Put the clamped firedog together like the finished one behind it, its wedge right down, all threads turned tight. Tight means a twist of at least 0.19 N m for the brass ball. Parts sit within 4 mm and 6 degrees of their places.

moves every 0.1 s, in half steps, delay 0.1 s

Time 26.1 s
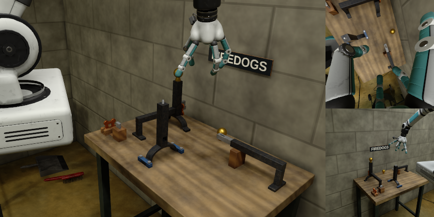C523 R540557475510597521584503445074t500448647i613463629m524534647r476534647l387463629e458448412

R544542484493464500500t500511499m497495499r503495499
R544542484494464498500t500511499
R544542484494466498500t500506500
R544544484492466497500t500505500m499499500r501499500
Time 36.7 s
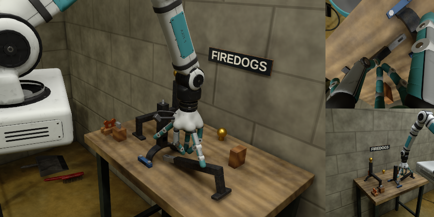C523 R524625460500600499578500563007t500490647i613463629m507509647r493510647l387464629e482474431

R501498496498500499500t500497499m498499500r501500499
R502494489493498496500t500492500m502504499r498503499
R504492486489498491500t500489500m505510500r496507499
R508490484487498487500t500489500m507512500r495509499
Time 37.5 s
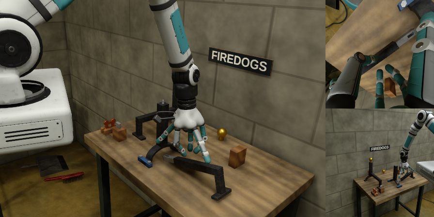C523 R527623455510599488577500564032t500476647i613463629m514519647r486519646l387463629e480473433

R514492476488498490500
R518494473491500492500
R519498472
R512498482
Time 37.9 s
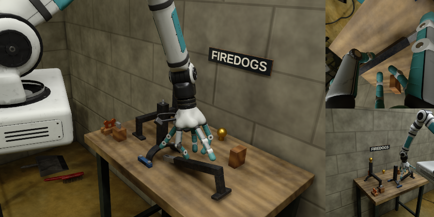C523 R530622451518596479576500565047t500468647i613463629m518526646r482526646l387463629e480473433

hold
R498498499
hold
hold
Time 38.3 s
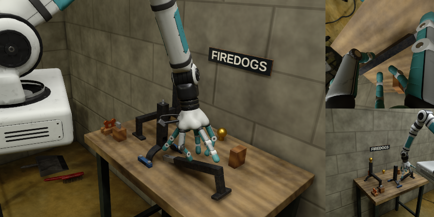C523 R532622448518596479576500564048t500468647i613463629m518526646r481526646l387463629e480473432

R499498497
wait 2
R502512494
R506526492
R507530490
R504528491
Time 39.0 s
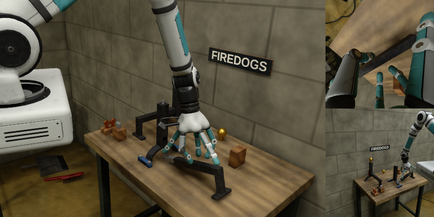C523 R532625448518596479576500564048t500468647i613463629m518526646r481526646l387463629e482475432

R503524492
R503518492500500500500
R502508494
hold
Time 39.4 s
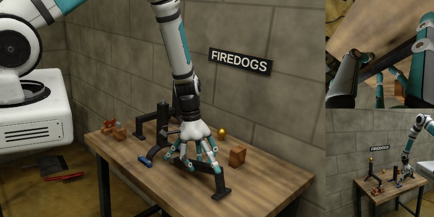C523 R534631446518596479576500564048t500468647i613463629m518526646r481526646l387463629e485479433

hold
Rt500502500m500499500r500499500
Rt500505500m498497500r502496500
Rt500505500
Rt500505500m498497500r503497500
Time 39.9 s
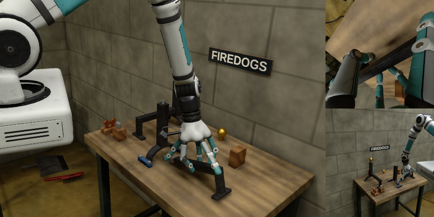C523 R534631446518596479576500565043t500471647i613463629m518524646r482524646l387463629e485480433

Rt500505500m498497500r503497500
Rt500505500m498497500r503497500
Rt500505500m498497500r503496500
Rt500505500m498496500r503496500
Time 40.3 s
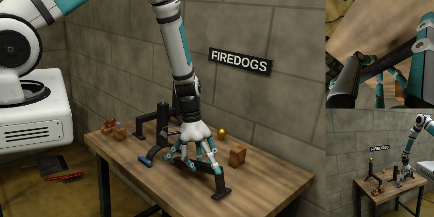C523 R534631446518596479576500565034t500477647i613463629m516522646r485521646l387463629e485480433

Rt500505500m498496500r503496500
Rt500505500m497496500r499500500
Rt500504498m498497499r502496498
Rt500514492i498501502m493490494r508488493l503501502
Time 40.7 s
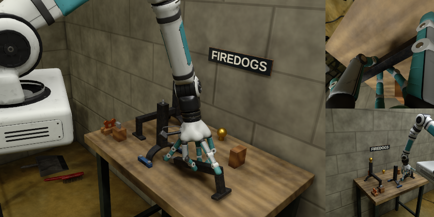C523 R534631446518596479576500565027t500482647i613463629m513519647r487519647l387463629e485480433

Rt500522485i495502505m488483488r513481488l506502505
Rt500524483i493503506m487481486r514480486l506502505
Rt500524483i493502506r512480486l506502505
Rt500524484i494502505m491481488l506502505
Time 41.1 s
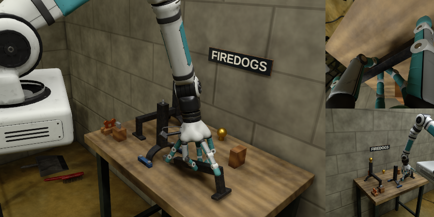C523 R534631446518596478576500565022t500484645i606466635m510518645r490518646l394466635e485480433

Ri494502505r510479487l506502505
Rr509479487l506502504
Rl506502504
R499494497m492480489l506502504
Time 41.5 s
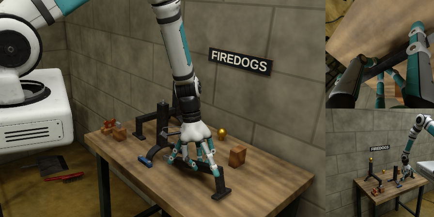C523 R534631446518596478576500565022t500484646i601467639m510518645r490518646l401468640e485480433

R504484493i499500501m493480489l506502504
R509474487502500501500
R509470487505500503500r507479487l502501501
R507472490508500506500
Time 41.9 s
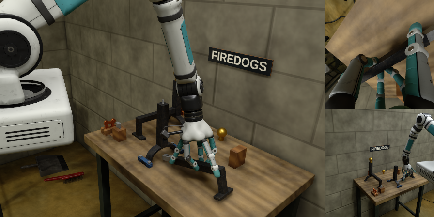C523 R535629445517596479576501565021t500483646i599468641m511516645r492517645l406470644e485479432

R503468492511502509500t500525482r505478488
R503472495512502510500l501500500
R503480495512500508500
R503486495512500508500m492481488r505478488l502500501
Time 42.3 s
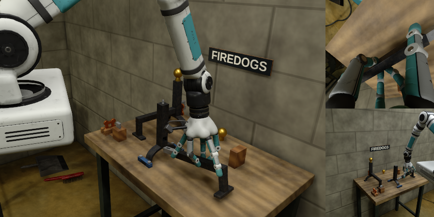C523 R536626444510599488577500564021t500483646i598468641m511516645r491517646l408470644e486475426

R504484493512502510500m493481488r505478488l503501501
R504482493512502510500
R503484492511502509500
R502486494508500506500
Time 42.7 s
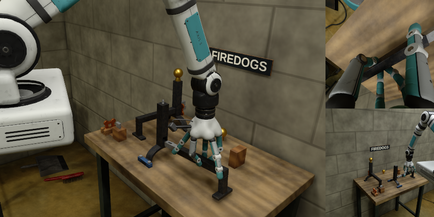C523 R536624443503600495578501563021t500482646i598468641m511516645r490516646l411471645e487474422

R501488496505500503500t500526482m494481489r504478488
hold
hold
hold
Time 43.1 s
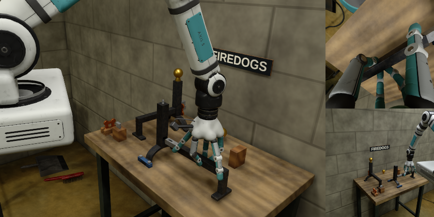C523 R537624442500600498578501563021t500482646i598468641m511516645r490516646l411471645e488474421

Rm495481489r503478488
hold
hold
R497490505497500501500m496481489
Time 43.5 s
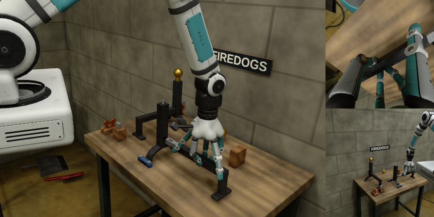C523 R537624443501600498578501563021t500482646i598468641m511516645r490516646l411471645e488474421

R495490511494502501500
R493490514
R488490511m497481490r502478489
R486490510
